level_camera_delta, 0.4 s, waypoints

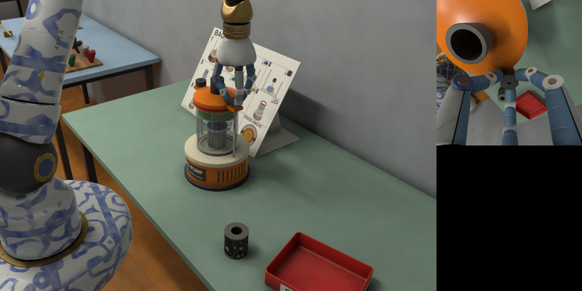R 42 412 867, 1 100 -1, 92 -1 -39, 22, tips 0 -19 146, 17 8 146, -16 12 147. Base. Camera 665, 0 53 85, 100 0 0

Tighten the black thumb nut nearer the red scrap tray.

R500492499500501499502t500499500i501501500m499500500 B500500500
